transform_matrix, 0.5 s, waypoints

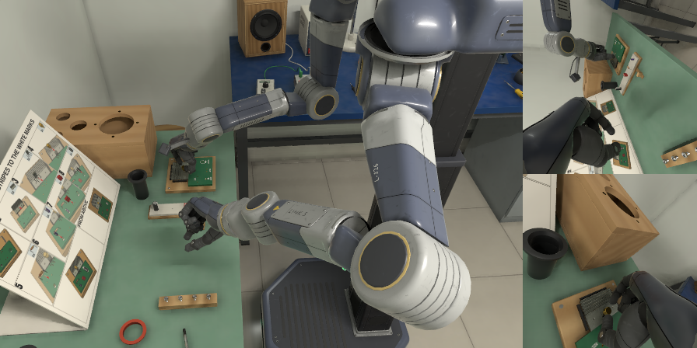R 466 -156 29, -1 0 -100, 60 -80 -1, 9, tips 17 30 107, 18 64 108, 7 44 74, -10 40 66, -21 39 59. L 417 194 151, 67 13 -73, -18 98 1, 4, tips 15 -33 125, 16 -60 125, 6 -44 74, -10 -40 66, -21 -39 59. Base. Camera 309 741 855, -5 -72 -69, -100 6 1
right matrix: 0.802 0.598 -0.006 0.466 0.598 -0.802 0.003 -0.156 -0.004 -0.006 -1.000 0.029; gripper: 0.009; thumb: 0.017 0.030 0.107; index: 0.018 0.064 0.108; middle: 0.007 0.044 0.074; ring: -0.010 0.040 0.066; little: -0.021 0.039 0.059
left matrix: -0.716 -0.180 0.674 0.417 -0.123 0.984 0.132 0.194 -0.687 0.011 -0.727 0.151; gripper: 0.004; thumb: 0.015 -0.033 0.125; index: 0.016 -0.060 0.125; middle: 0.006 -0.044 0.074; ring: -0.010 -0.040 0.066; little: -0.021 -0.039 0.059
base: 0.000 0.000 0.000

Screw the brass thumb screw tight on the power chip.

right matrix: 0.036 0.999 -0.004 0.470 0.999 -0.036 0.003 -0.156 0.003 -0.004 -1.000 0.029
left matrix: -0.716 -0.180 0.674 0.417 -0.128 0.984 0.127 0.194 -0.686 0.004 -0.728 0.152; thumb: 0.015 -0.032 0.124; index: 0.015 -0.061 0.126; middle: 0.006 -0.044 0.073
